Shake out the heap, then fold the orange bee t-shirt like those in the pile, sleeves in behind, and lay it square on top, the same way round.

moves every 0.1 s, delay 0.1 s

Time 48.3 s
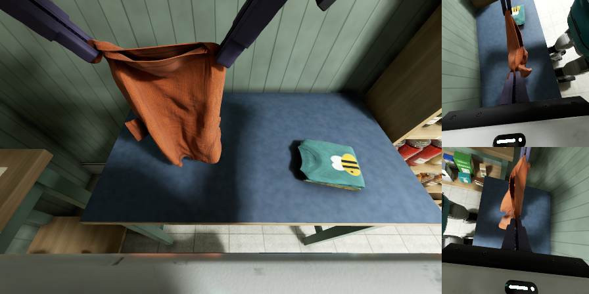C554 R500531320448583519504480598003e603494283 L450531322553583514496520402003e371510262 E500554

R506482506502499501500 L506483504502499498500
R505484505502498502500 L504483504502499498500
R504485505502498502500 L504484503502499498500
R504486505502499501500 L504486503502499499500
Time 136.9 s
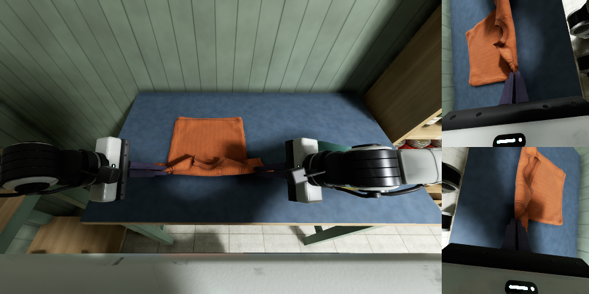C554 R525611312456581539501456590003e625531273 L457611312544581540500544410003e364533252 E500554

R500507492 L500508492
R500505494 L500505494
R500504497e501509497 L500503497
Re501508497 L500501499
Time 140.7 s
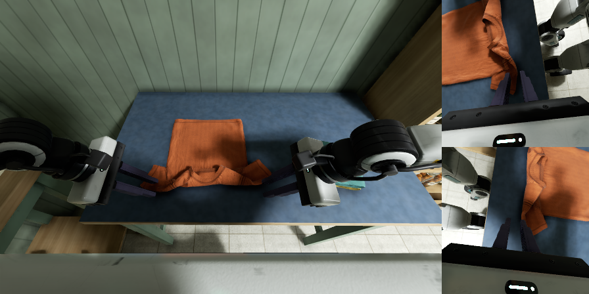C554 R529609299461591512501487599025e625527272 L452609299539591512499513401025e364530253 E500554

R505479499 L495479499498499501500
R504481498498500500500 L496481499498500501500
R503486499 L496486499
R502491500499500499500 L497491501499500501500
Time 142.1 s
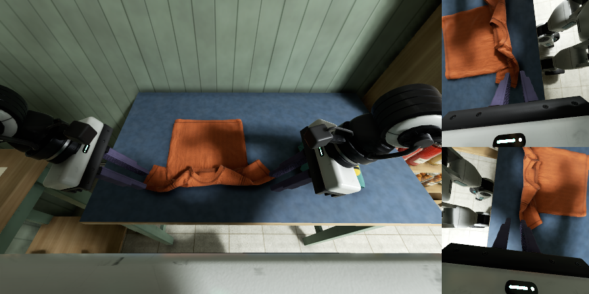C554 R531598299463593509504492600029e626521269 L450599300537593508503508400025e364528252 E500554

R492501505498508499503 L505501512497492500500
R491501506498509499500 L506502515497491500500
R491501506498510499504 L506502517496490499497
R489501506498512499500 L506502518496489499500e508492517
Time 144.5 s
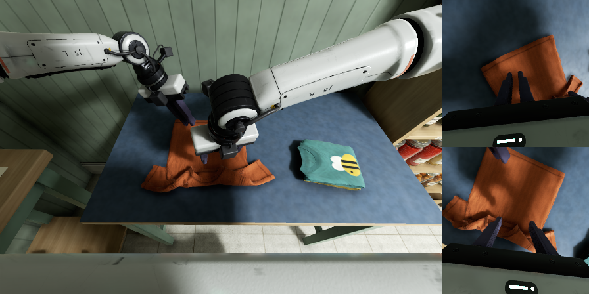C554 R496604321491596527597502525071e574516306 L473607357534594506592468477015e400525298 E500554

R490503507501510500504 L508505514497491499500
R491503506500508500500 L508504512497493499500
R492503506500507500500 L508504509498494500500
R494503505501505500500 L508504506498495500500
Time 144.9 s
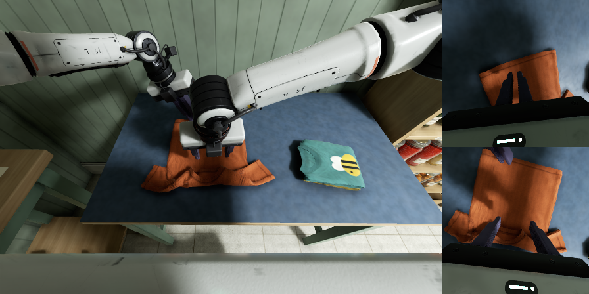C554 R492605324495596529599502510075e567517307 L476609363534594505594466491012e408527302 E500554

R495504504501504500500 L507504505499496500500
R496505504500503500500 L507505503499498500500
R496506504500502500500 L506506502499499500500
R497509503500502499500 L507507501499499500500
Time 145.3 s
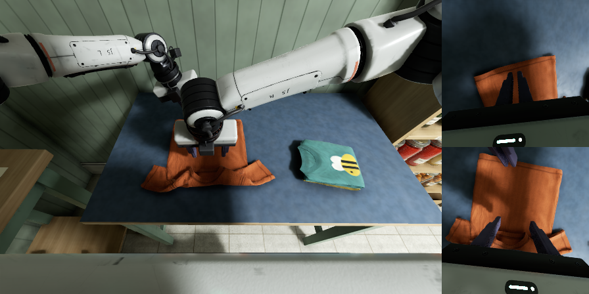C554 R489607326497596529600501504075e563519308 L479611365534594505594466496012e412529304 E500554

R497511503500502499500 L507507500
R497511503 L507508500500499500500
R498511503500501500500 L507508501500499500500
R498511503500502500500 L506507500499499500500
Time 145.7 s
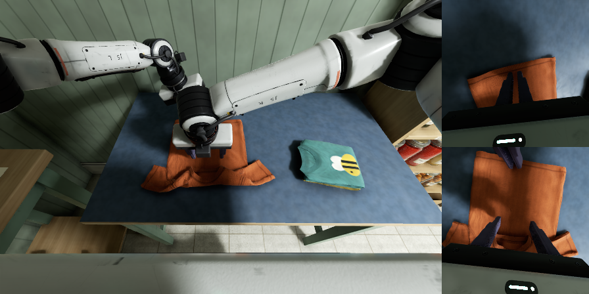C554 R488612327499596529600500502075e560522308 L483614365534594504594466498012e415531305 E500554

R498509502 L505506500
R499507502 L504505500
R499505501500501499500 L502503500
hold
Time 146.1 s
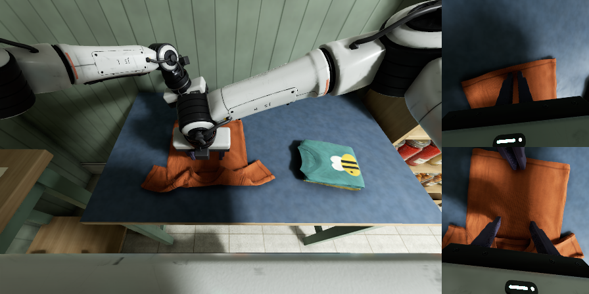C554 R487616328500596529600500500075e558524309 L485617365534594504594466499012e418532306 E500554

R500500500500500500500 L500501500
hold
hold
R500500500
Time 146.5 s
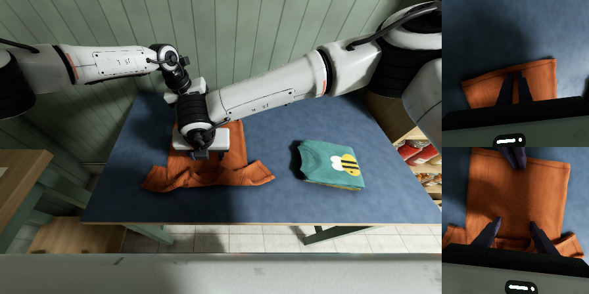C554 R487616328500596529600500500075e557525309 L485617365534594504594466499012e418533306 E500554

R500501499499500500500 L500501500499499500500
R500501498498500501500
R499501497497500501500
R499501496497500500500 L501501500
R500500495497500500500
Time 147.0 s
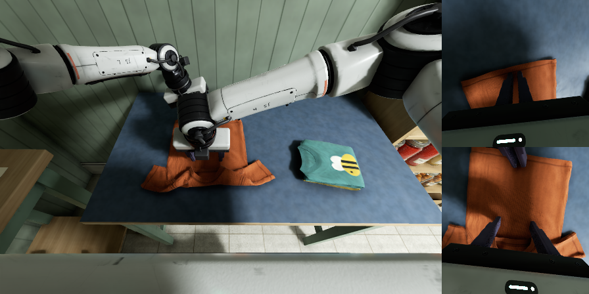C554 R487616327500596527600501500075e558525309 L485617365534594503594466500012e418533306 E500554

R500500493497500500500
R500501492497500500500
R500501490496500500500
R500500489496500500500
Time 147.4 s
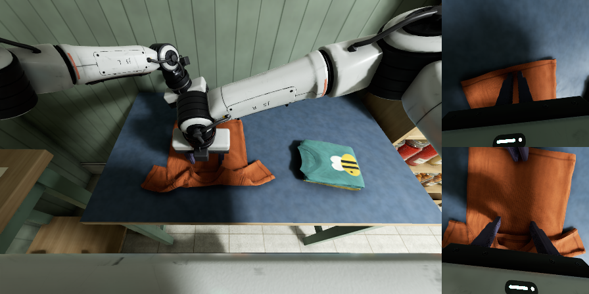C554 R487617324500597522600500500075e558526309 L485617365534594503594466500012e418533306 E500554

R500500488496500500500
R500500487496500500500
R500501486496500500500
R500501486496500500500
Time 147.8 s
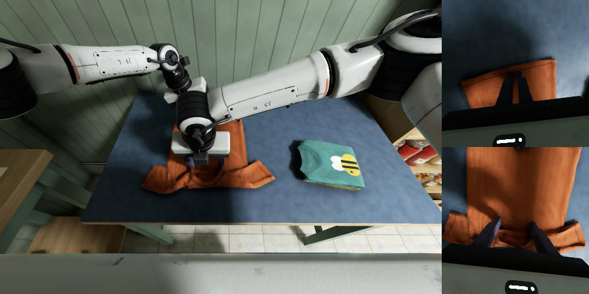C554 R487616319500599516600500500075e559527309 L485617365534594503594466500012e418533306 E500554

R500500486497500500500
R500500487497500500500
R500500487497500500500
R500500487497500500500
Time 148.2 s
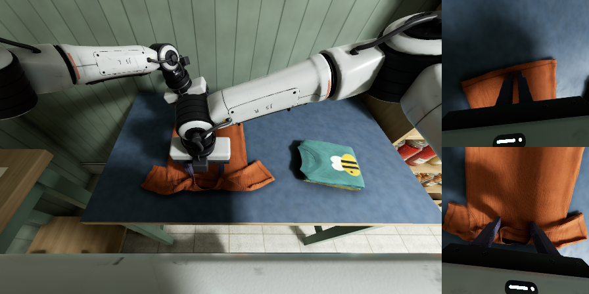C554 R487617313500599511600500500075e559527309 L485617365534594503594466500012e418533306 E500554

R500500488e499498500
R500501488498500500500e498498500
R499501487498500500500e499500500
R499501485498500500500e499501500
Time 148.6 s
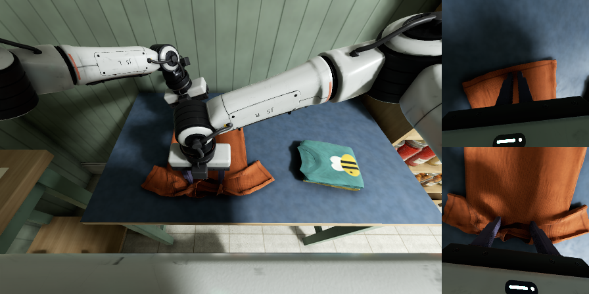C554 R487617307500600508600500500075e559527309 L485618365534594503594466500012e418533306 E500554

R500500485498500500500e499500500
R500500485498500500500
R500500484498500500500
R500500484498500500500
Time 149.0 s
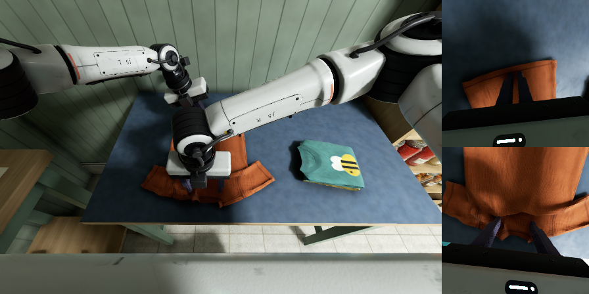C554 R487617301500600505600501499075e558527309 L485617365534594503594466500012e418533306 E500554

R500500485
R500501485498500500500
R500501486
R500500487
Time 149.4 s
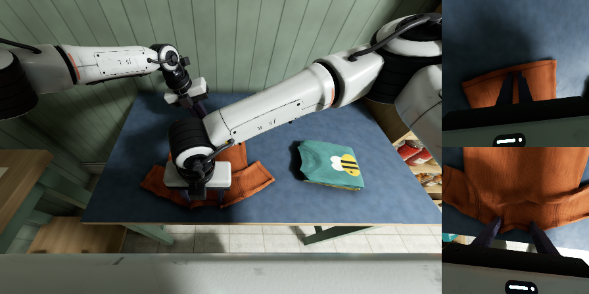C554 R487617294499600503600501499075e557528309 L485617365534594503594466500012e418533306 E500554

R500500489499500500500
R500500490
R500501491499500499500
R500501492
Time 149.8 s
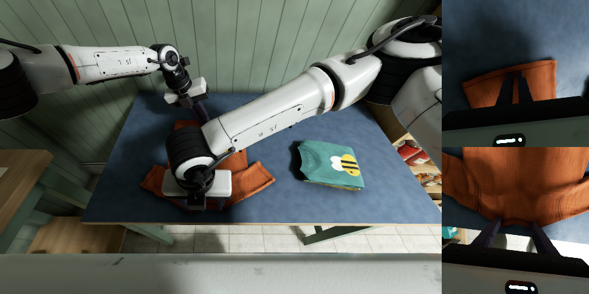C554 R487617289499600502600501499075e556528309 L485617365534594503594466500012e418533306 E500554

R500500495499500500500
R500499497499500500497
R500497499
R499494500500500500492
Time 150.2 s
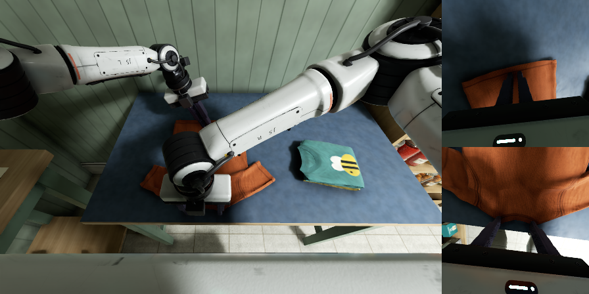C554 R487617286500600501600500499075e555528309 L485617365534594503594466500012e418533306 E500554

R498488501
R497484502500500500490
R497481502
R497480502
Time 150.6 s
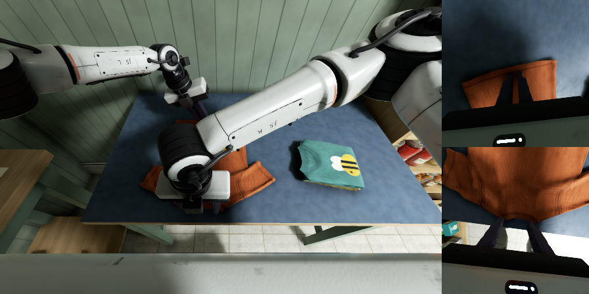C554 R486612286500600501600500499061e555526309 L485617365534594503594466500012e418533306 E500554

R497481502
R497483502
R498487501
R498491501
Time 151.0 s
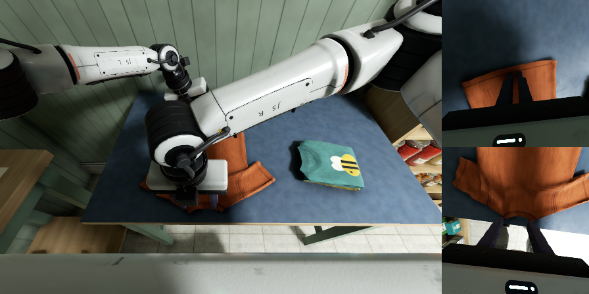C554 R485604287500600501600500499061e555522308 L485617365534594503594466500012e418533306 E500554

hold
R500499500
hold
hold
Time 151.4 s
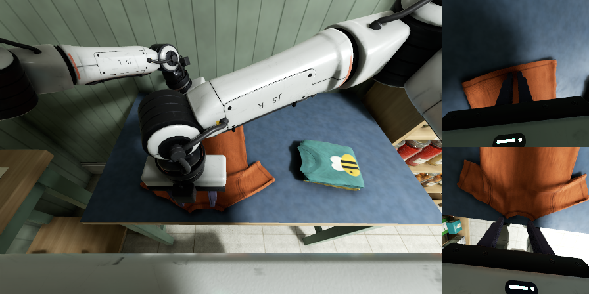C554 R485602287500600501600500499061e555520308 L485617365534594503594466500012e418533306 E500554

R501500501 L499498499
R503500501 L499494499500501500505
R506499502 L498488499
R509499503500500500497 L497484499500500501508
R512498503 L496485498500500502500
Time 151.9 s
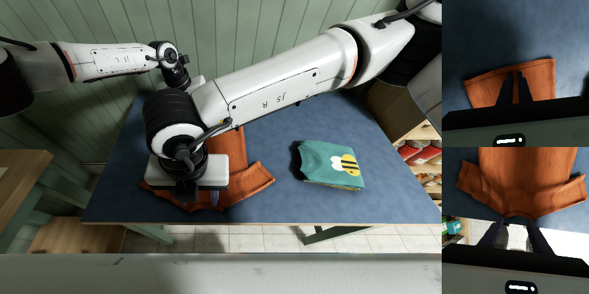C554 R486601288500600501600500499061e557520308 L484615365534594503594466499013e417531305 E500554

R514498504 L495488497500500502503
R517498505 L494492495500500502500e495488497
R519497506e523495498 L493495493500500502500
R521496507e524495497 L491495490500500502500
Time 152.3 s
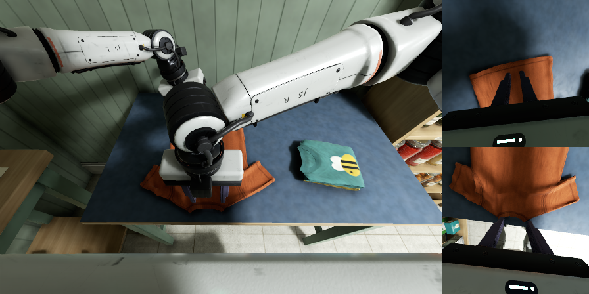C554 R492600289500600501600500499058e564519308 L482609363531595503595469499023e415526305 E500554

R522497507e524496496 L488495487500500503506
R524497507500500500497 L485496483499500503500
R526496508 L484496481499500503500
R528496509 L483496479499500504500
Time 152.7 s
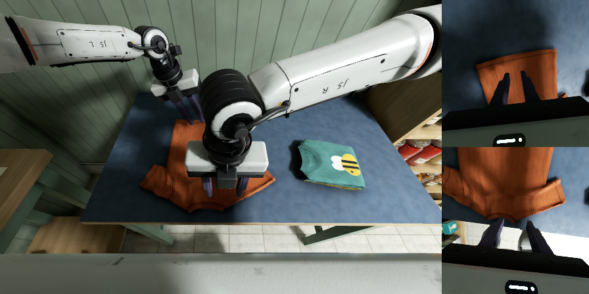C554 R502598293499600501600501499058e575517306 L477607357527596503596473499029e410521302 E500554

R529496509500500499496 L481497477499501504506
R529496509 L480497476499501504500
R529496509 L480497475499500504500
R531496509 L480497474499500504500
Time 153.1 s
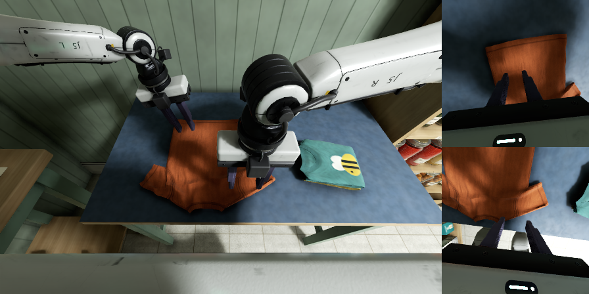C554 R515597297499600501600501500054e589517301 L469605348522598503598478499035e402517297 E500554

R532495509499500500497 L479497474499500504505
R531495510 L479498473498500505500
R530495510 L480498474498500505500
R530496510 L481498475499500504500
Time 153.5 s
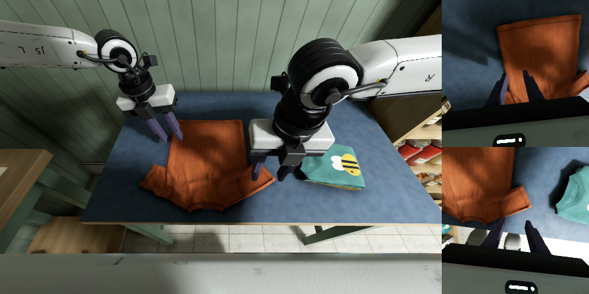C554 R528594301499600500600501499051e603518294 L460604336515599501599485499040e393513291 E500554

R530496509e523499480 L481499476499500504504e487492486
R530496509 L483499478499500504500
R529496509500500499497 L485499480499500503500
R528496509 L487499482499500503500
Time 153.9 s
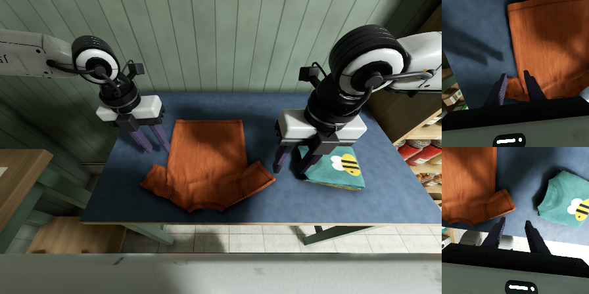C554 R542593305499600500600501500051e614519284 L452603325509600501600491500044e387510285 E500554

R526495509 L488499484499500503500
R525496508501500500497 L492499488499500503500
R523497507 L495500491
R521497507 L496503493500500502500
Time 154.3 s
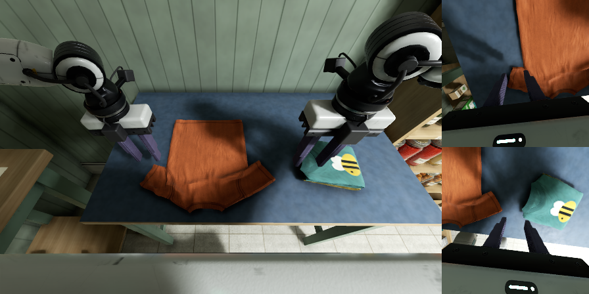C554 R554591309499600500600501500047e622521276 L447603318505600500600495500044e384510281 E500554

R520497507 L497505495500500502500e499504501
R518497506 L498508496500501502500e500508503
R515498504 L499511497e499510503
R512498504500500500497 L499511497500500501500
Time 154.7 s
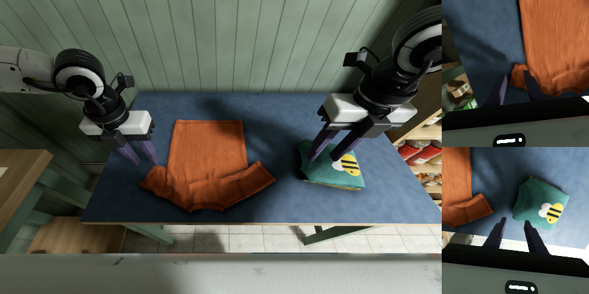C554 R562590312499600500600501500047e626522270 L445605316502600500600498499044e383511281 E500554

R510499503500500499497 L499511497
R507499502 L499509498500500501500
R504499501 L499506499
R502500501 L500503500
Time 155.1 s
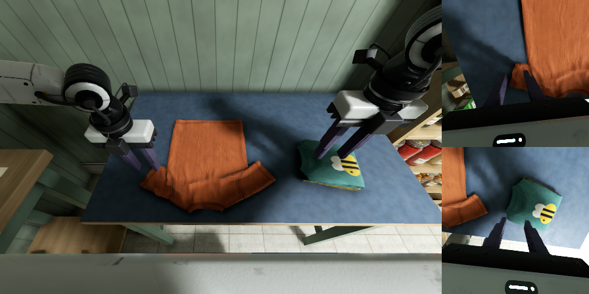C554 R567589313500600500600500500047e627523268 L445610315501600500600499499044e383514282 E500554

hold
hold
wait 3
L500502500
L499504500
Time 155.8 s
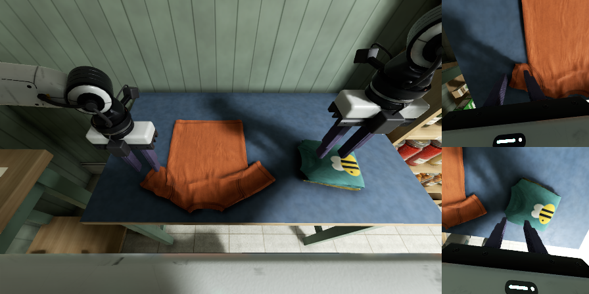C554 R567589313500600500600500500044e627523267 L445611315501600500600499499044e383514282 E500554

L499507500
L500509499500499501500
L500510499
L500510500e501509503
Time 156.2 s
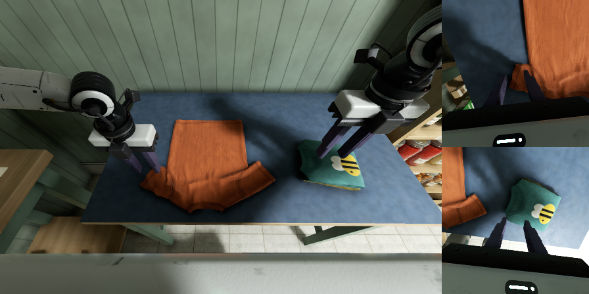C554 R567589313500600500600500500044e627523267 L445613314500600500600500500044e384515283 E500554

L499508499e499511501
L499505500e497508499
L500502500e499507500
Le500502500
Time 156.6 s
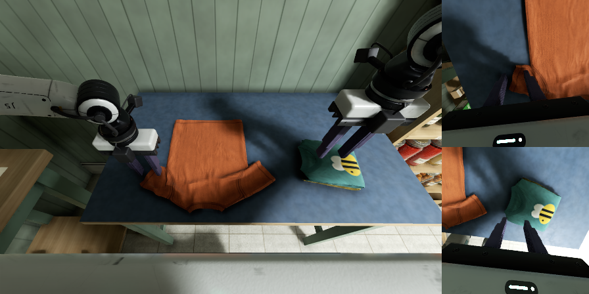C554 R567589313500600500600500500044e627523267 L445617314500600500600500500044e383519284 E500554

hold
hold
hold
L500501500
L500502500
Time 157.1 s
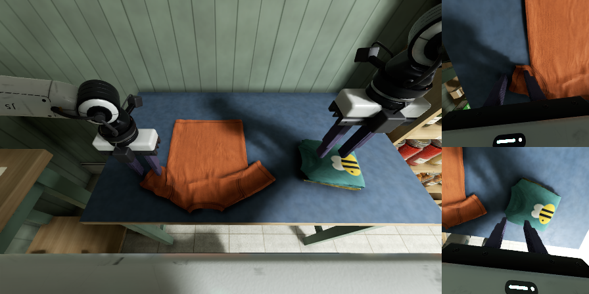C554 R567589313500600500600500500044e627523267 L445617314500600500600500500044e383519283 E500554

hold
L500501500
L500502500
L500502500500500500496
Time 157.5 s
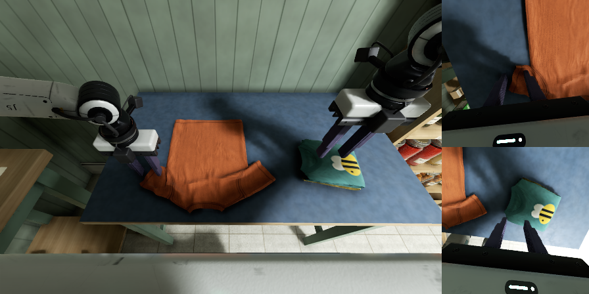C554 R567589313500600500600500500044e627523267 L445617314500600500600500500044e383519284 E500554

L501501500
L502501500500500500490
L502501500
L502501500500500500492
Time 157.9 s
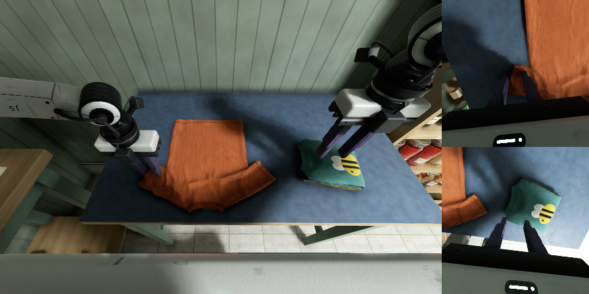C554 R567589313500600500600500500044e627523267 L445618314500600500600500500034e383520284 E500554

L503501500
L503501500500500500495
L502502500
L502502500500500500494
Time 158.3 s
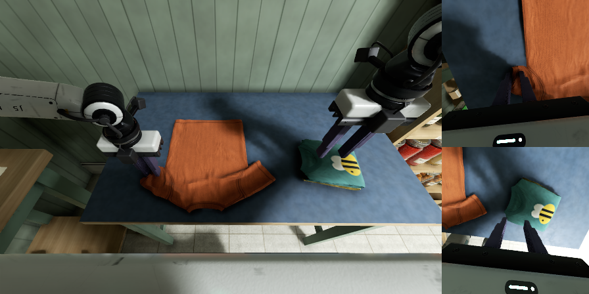C554 R567589313500600500600500500044e627523268 L446618314500600500600500500021e384520285 E500554

L503502500
L502502500500500500495
L502503500
L502503499500500501497
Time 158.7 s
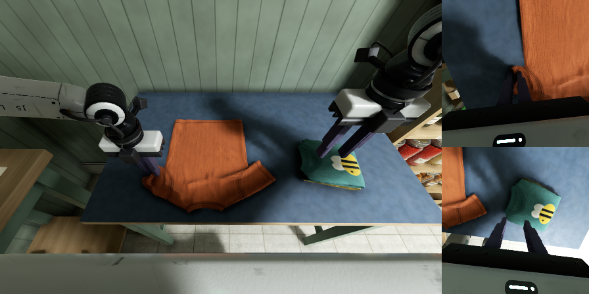C554 R567589313500600500600500500044e627523268 L447618314500600500600500500010e385520286 E500554

L503502499
L502502499499500500500
L502503500499500500495
L502502500500500500500
